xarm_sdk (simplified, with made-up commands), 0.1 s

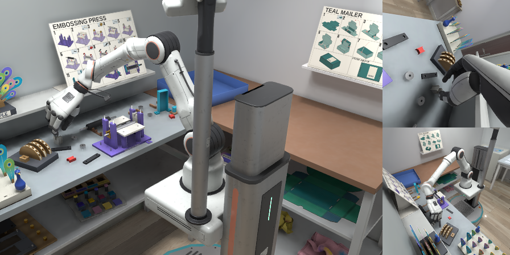R 689 207 74, 44 10 -89, -22 98 1, 15, tips 21 41 176, 29 92 178, 2 62 106, -14 57 94, -30 55 84. Base. Camera -752 971 889, 60 -66 -46, -73 -68 2
arm.set_servo_cartesian([689.5, 207.0, 73.9, 179.6, 26.8, -167.4])
arm.set_gripper_position(93)
arm.move_thumb(20.9, 40.7, 176.3)
arm.move_index(29.4, 92.1, 177.8)
arm.move_middle(2.1, 61.8, 105.6)
arm.move_ring(-13.9, 56.9, 93.7)
arm.move_little(-30.1, 55.3, 84.4)
base.move(0.0, 0.0, 0.0)

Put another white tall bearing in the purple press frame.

arm.set_servo_cartesian([691.3, 208.0, 70.0, 179.6, 27.3, -166.9])
arm.set_gripper_position(96)
arm.move_thumb(20.7, 40.9, 176.3)
arm.move_index(28.7, 92.5, 177.7)
arm.move_middle(0.7, 61.7, 105.7)
arm.move_ring(-14.0, 57.6, 92.9)
arm.move_little(-29.9, 55.5, 84.0)
